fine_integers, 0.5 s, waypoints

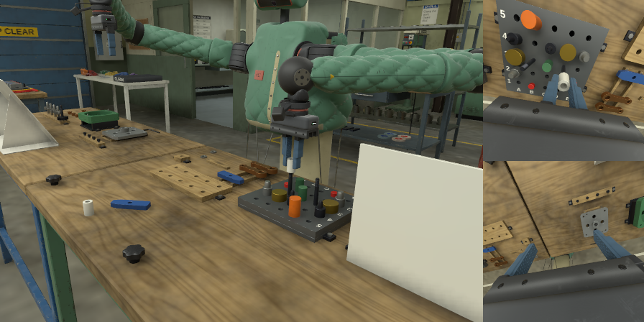R 737 -229 363, 0 0 -100, 0 -100 0, 110. L 584 545 114, 1 0 -100, 6 -100 0, 20. Base. Camera 1212 1095 382, -61 -73 -31, -77 64 1
73671,-22857,36261,31393,0,-28,11000,58394,54523,11360,-31391,-910,-110,2018,0,0,0

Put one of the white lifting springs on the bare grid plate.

73694,-22863,36247,31387,0,-44,11000,58394,54480,8092,-31384,-914,-146,9,3,-1,3
